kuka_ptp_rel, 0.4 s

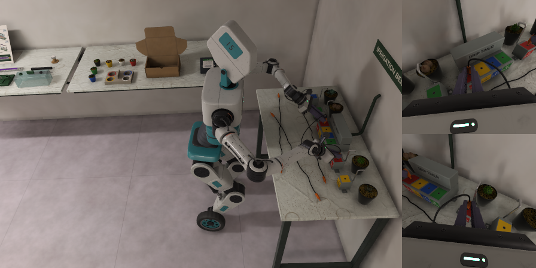R joints 88 58 -93 98 -106 33 19, 652 -214 99, 70 40 -59, 50 -87 0, 12. L joints 77 34 -81 109 -148 69 67, 615 63 97, 78 -21 -59, -25 -97 1, 12. Torso joints 279. Base. Camera 171 -1424 1426, -13 70 -71, 99 13 -6

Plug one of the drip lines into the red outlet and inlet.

R: PTP_REL {A1 -1.30, A2 -0.51, A3 -0.40, A4 -0.90, A5 -0.45, A6 -0.70, A7 -0.31}
R: GRIP(0.4)
L: PTP_REL {A1 -1.17, A2 -0.18, A3 -0.48, A4 -0.93, A5 -0.36, A6 -0.79, A7 -0.12}
L: GRIP(0.0)
